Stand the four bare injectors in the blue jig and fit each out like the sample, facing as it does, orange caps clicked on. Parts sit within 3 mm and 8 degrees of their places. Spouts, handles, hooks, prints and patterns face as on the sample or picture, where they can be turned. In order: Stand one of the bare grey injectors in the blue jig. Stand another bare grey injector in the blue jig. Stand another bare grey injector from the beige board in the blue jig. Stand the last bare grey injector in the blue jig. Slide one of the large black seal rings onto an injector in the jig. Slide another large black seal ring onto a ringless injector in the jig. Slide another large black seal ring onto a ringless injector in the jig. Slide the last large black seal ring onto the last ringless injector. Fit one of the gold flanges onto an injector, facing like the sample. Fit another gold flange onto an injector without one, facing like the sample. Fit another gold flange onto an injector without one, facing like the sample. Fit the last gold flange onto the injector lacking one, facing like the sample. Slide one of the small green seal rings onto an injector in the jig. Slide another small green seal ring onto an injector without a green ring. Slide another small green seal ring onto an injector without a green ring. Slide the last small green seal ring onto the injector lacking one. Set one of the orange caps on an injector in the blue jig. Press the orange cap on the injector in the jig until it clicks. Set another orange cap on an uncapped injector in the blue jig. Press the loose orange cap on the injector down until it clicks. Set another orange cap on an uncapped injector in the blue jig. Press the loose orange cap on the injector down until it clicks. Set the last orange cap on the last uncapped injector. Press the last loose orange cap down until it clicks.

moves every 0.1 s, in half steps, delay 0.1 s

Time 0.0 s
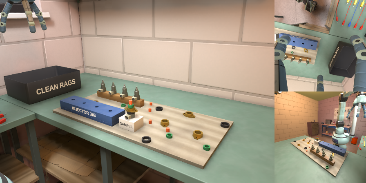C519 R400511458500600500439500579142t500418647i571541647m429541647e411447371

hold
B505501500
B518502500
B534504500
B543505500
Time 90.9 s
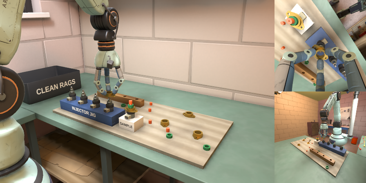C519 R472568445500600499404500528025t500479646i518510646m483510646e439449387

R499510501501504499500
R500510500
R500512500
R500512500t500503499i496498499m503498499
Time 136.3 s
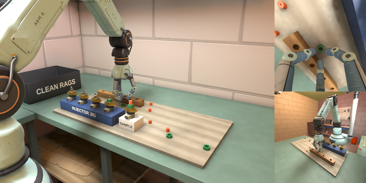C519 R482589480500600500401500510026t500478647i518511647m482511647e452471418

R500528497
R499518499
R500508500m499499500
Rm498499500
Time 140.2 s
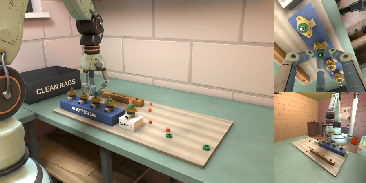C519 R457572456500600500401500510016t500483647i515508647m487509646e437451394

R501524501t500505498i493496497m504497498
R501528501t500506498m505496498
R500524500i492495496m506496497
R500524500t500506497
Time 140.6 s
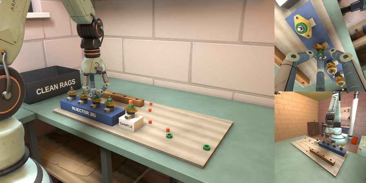C519 R457575456500600500401500510016t500484647i514508646m487508646e438452396

R500524500
R500522500
R501510499
R501500499
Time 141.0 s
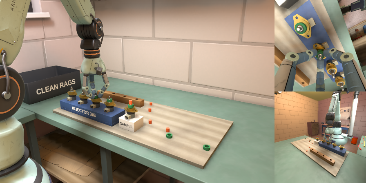C519 R457575456500600500401500510015t500483646i513508645m487507645e438452396

R500498500
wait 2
Rt500505499i494496498m505496498
Rt500502499i498499499m502499499
Rt500499500i501501500m499501500
Rt500497500i503502500m497502500
Rt500495500i504502500m496502500
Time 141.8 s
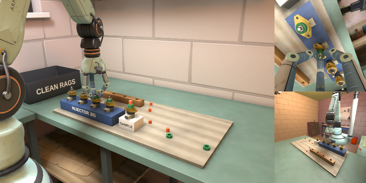C519 R457575456500600500401500510017t500483647i514509647m487508646e438452396

hold
Ri503501500m497501500
hold
R501496499m498501500
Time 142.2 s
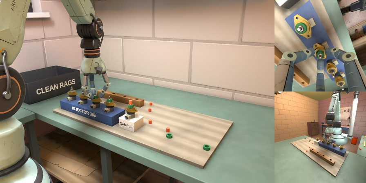C519 R457575456500600500401500510027t500478647i518511647m482511646e438452396

R506476497
R513454491i501500500
R535446476500498500500
R557450461
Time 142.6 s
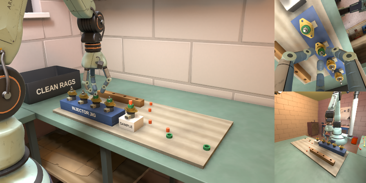C519 R459570455500600500401500510028t500478647i519511647m481511646e437450392

R574468451500498500500
R583488445500496500500
R584504444499496499500
R586514443499496499500
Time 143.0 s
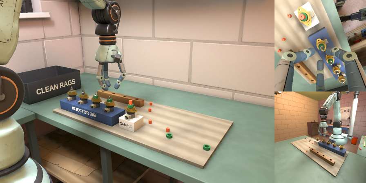C519 R474563445499600501400499508029t500478647i520511647m481511646e437448385

R586520443499496499500
R584522444499496499500
R586524443499496499500
R584524444499496499500
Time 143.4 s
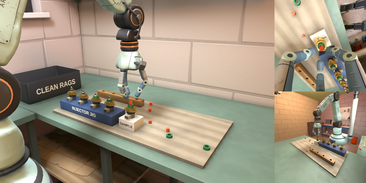C519 R495567431499600500400499504029t500478647i520511647m481511646e443450385

R584528444499496499500
R586532445500496497500
R581538447500496497500
R573544452
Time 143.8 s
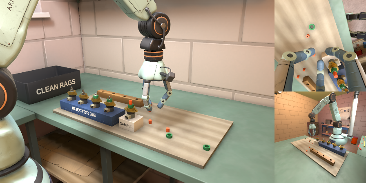C519 R512572420499600500400499502029t500478647i520511647m481511646e454454386

R557548464499498499500
R536548477
R515530489
R503510497
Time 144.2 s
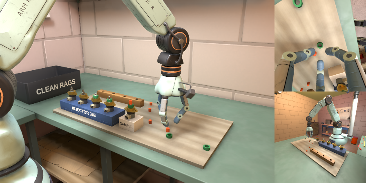C519 R524582412499600500400499500029t500478647i520511647m481511646e465460387

hold
hold
R500518500
R499536501
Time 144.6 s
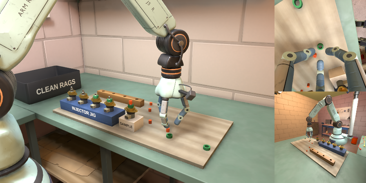C519 R525584411500600500400500500029t500478647i520511647m481511646e466461387

R500542503
R500538500
R500528500
R500518500
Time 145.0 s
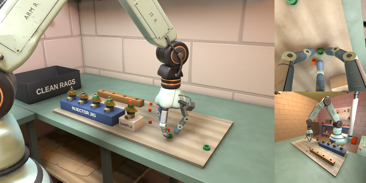C519 R524593411500600500400500500029t500478647i520511647m481511646e470464389

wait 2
R500500500
hold
Rt500505500i495498500m503498500
hold
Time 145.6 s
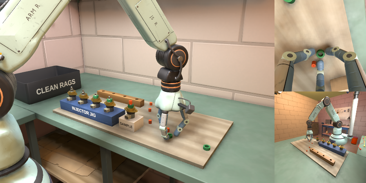C519 R525594412500600500400500500029t500478647i520511647m481511646e471465389

Rt500505500i495498500m503498500
Rt500505500i495497500m504498500
Rt500505500i496497500
Rt500500499i500499500m504498501
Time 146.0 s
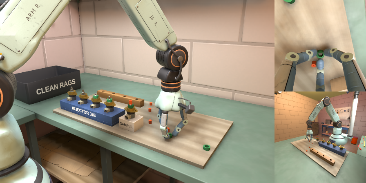C519 R525594412500600500400500500019t500483647i515509647m484509646e471465389

Rt500499499m501499500
Rt500503499i496497498m502499499
R500498500
R499476501
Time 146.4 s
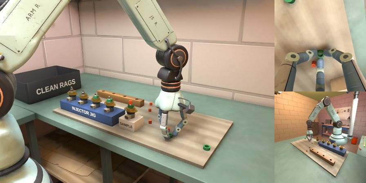C519 R525594412500600500400500500017t500483647i515509647m486508647e471465389

R494450503
R484426509m502499499
R472414517
R458416528
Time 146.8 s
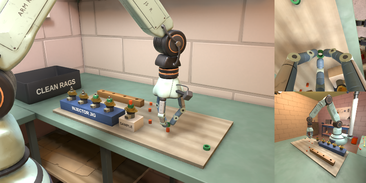C519 R522581413501600500400501500016t500485647i513509647m486508647e465460387

R445428537501502501500
R432446547
R421460553499504501500
R418478556499504501500
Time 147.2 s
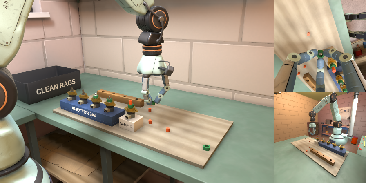C519 R511568421501600501400501501016t500485647i513509647m486508647e451452384

R415490559
R414498560501502501500
R415502559501504501500
R415502559501504501500
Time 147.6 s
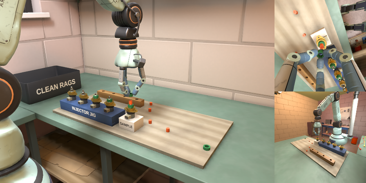C519 R490565435501600500400501504016t500485647i513509647m486508647e442450384

R414502557501504501500
R413504559
R415504559500502503500
R415502559500504503500
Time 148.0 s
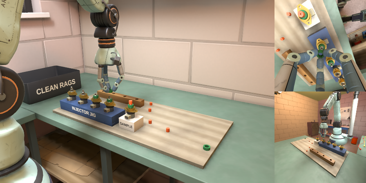C519 R471565448501600500400501506016t500485647i513509647m486508647e438449386

R414502560501504501500
R415504559
R417504557501502501500
R430502551501504501500
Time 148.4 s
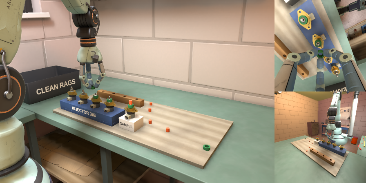C519 R452566460500600500400501508016t500485647i513509647m486508647e435450392

R446502539
R471502521
R491500505
hold
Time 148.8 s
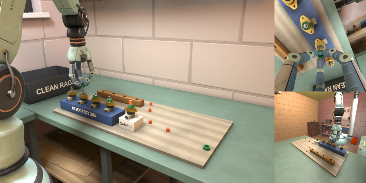C519 R442566467500600500400500510016t500485647i513509647m486508647e433452397

hold
R503512500
R503524497
R501524499
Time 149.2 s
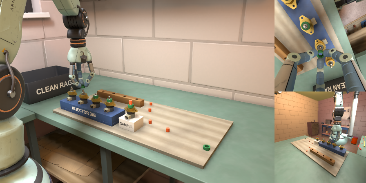C519 R442568467500600500400500510016t500485647i513509647m486508647e433452398

R501518499
R500514500
R500510500
hold
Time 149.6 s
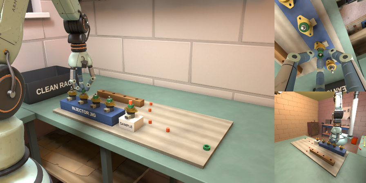C519 R443572467500600500400500510016t500485647i513509647m486508647e434453400

hold
R500510500t500504498i496497498m504499498
R500520500t500506497i493496497m506497497
R500526500t500507497m507497497
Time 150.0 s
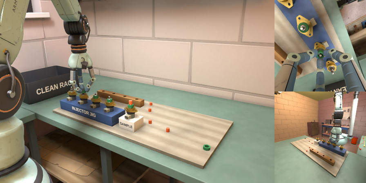C519 R443572467500600500400500510016t500485647i513509647m486508646e434453401

R500526500i492495496
R500522500m505497497
R500524500
R501524501
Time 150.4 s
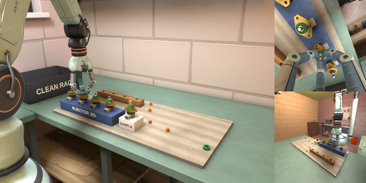C519 R443575467500600501400500510015t500485646i513509646m486509646e434454402

R501522501
R500510500
R500500500
R500500500
hold
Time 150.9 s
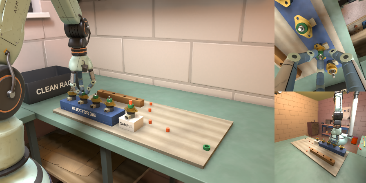C519 R443575467500600500400500510015t500486646i513509646m485509645e434454402

R500502500
hold
R500500500
hold
Rt500505498i492493496m506496498
hold
R500500500
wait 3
Ri492494496
Rt500502499i496497498m503499499
Rt500499500i501500500m499500500
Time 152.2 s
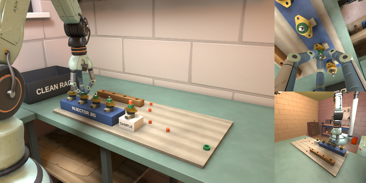C519 R443574467500600500400500510015t500485647i513509647m485508646e434454402

Rt500498500i502501500m498501500
Rt500496500i504502500m496502500
Rt500493500i506503500m494504500
Rm495503500
Ri503501500m499501500
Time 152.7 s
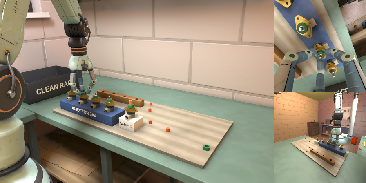C519 R443574467500600500400500510026t500479647i517511647m481511646e434454402

hold
R503486497
R507464496
R526450484500502500500
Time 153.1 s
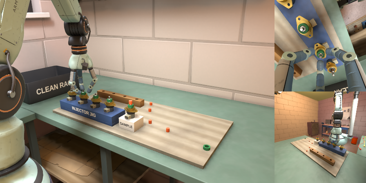C519 R443572466500600500400500510029t500477647i519512647m480511646e434453401

R550446465500504500500
R570456452499506501500
R580474445499506501500
R585494441499506499500
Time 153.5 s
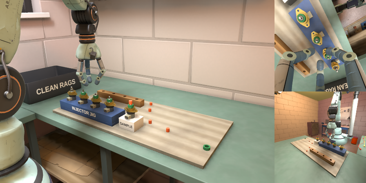C519 R455562458499600500401499513029t500477647i519512647m481511646e434449391

R586504440499506499500
R587512441499506499500
R587516441499506499500
R585516441499506499500
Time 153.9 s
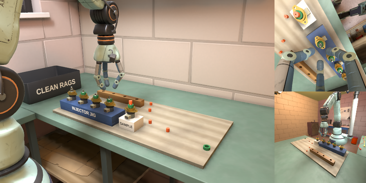C519 R474563445499600500402499518029t500477647i519512647m481511646e437449386

R586516443499506499500
R586518443499506499500
R586518443499506499500
R587518441500506497500
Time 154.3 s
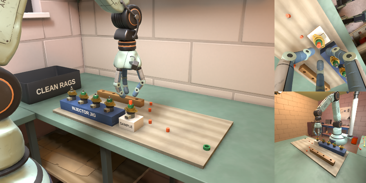C519 R493567433499600500403499522029t500477647i519512647m481511646e443450385

R586518440499506499500
R586516443499506499500
R586518443499506499500
R586518443499506499500
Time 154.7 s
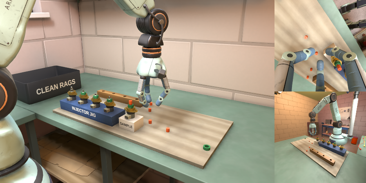C519 R513570419499600500404499527029t500477647i519512647m481511646e452453385

R586518443499506499500
R587518441499506499500
R584520444500506497500
R584524444501506499500
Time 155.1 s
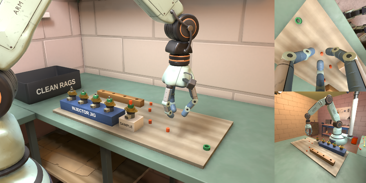C519 R532574406499600500405499531029t500477647i519512647m481511646e464459384

R582528444500506500500
R571534451499504499500
R552538465499504499500
R529530481
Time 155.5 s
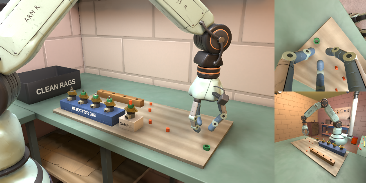C519 R547580396499600500406499534029t500477647i519512647m481511646e477467381

R512514492
hold
hold
R499504501
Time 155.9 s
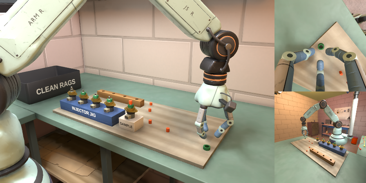C519 R551584393499600500407499536029t500477647i519512647m481511646e481471380

R497518500
R497534500
R497540500
R499536499
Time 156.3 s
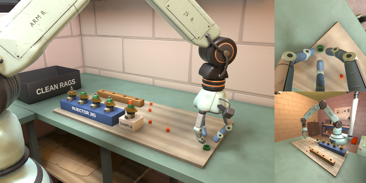C519 R550589393499600500407499536029t500477647i519512647m481511646e482472381

R499528499
R500518500
hold
hold
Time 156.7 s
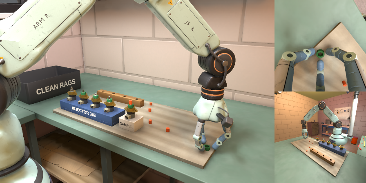C519 R550594393499600500407499536029t500477647i519512647m481511646e485475381

R500500500
hold
Rt500506500i495496500m503498501
hold
Rt500506500i495496500m504498500
Rt500506500i495497500m505497500
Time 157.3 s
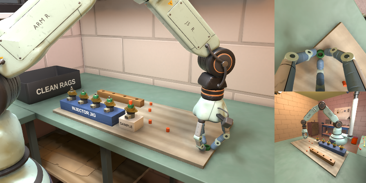C519 R550594393499600500407499536022t500481647i516509647m482510647e485475381

Rt500503500m505497500
Rt500500499i499499499m505497500
Rt500504498i495497497m503498498
Rm502499498
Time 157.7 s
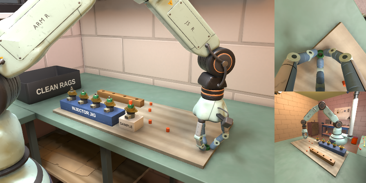C519 R550594393499600500407499536016t500483647i514508648m486508648e485475381

R500498500t500504499i496497498
R497476503
R493448504
R481426512
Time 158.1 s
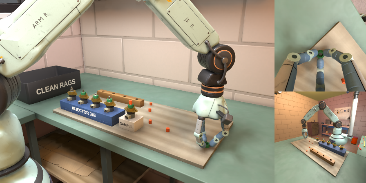C519 R550590394499600500407499536016t500485647i514508647m486508647e484474381

R468414521
R452420533
R436434545500500500500
R426452552
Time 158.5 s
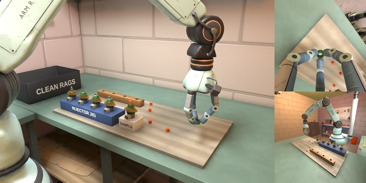C519 R541573399500600500407500536016t500485647i514508647m486508647e472464381

R418468556
R415480559
R414488560
R413494559
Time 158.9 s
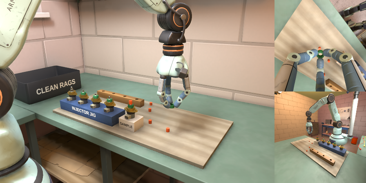C519 R523566412501600500407501536016t500485647i514508647m486508647e458455383

R411498560
R415498559
R415498559
R415498559
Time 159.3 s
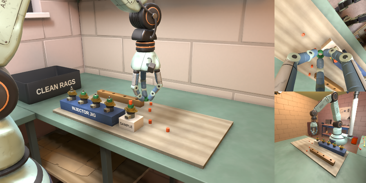C519 R504566425500600500407500536016t500485647i514508647m486508647e448451384

R413498562
R413498562
R414496560
R414498560
